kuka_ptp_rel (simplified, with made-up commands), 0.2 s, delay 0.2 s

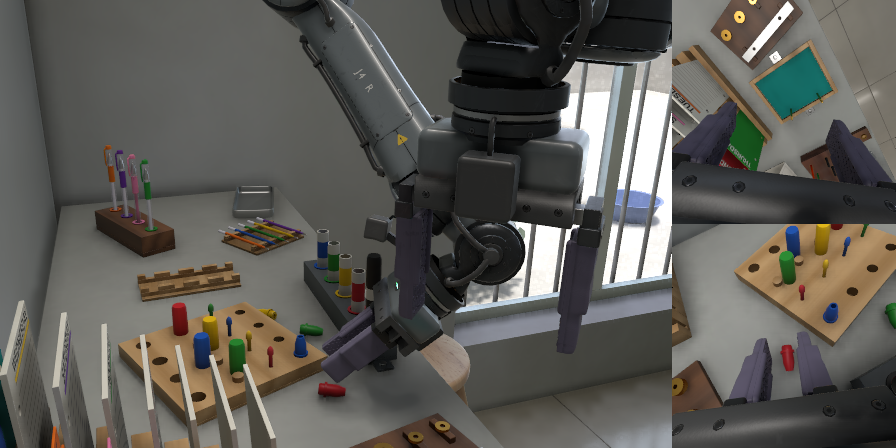R joints 22 15 -94 63 -19 -91 -10, 283 -207 51, 31 -68 -66, -91 -41 0, 29. L joints 15 -9 -29 77 -6 -95 36, 463 -12 239, 0 0 -100, 0 100 0, 94. Torso joints 699. Base. Camera 860 63 442, -85 -40 -34, -43 90 1

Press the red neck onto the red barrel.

R: PTP_REL {A1 0.00, A2 -0.06, A3 0.01, A4 -0.04, A5 0.01, A6 0.00, A7 -0.01}
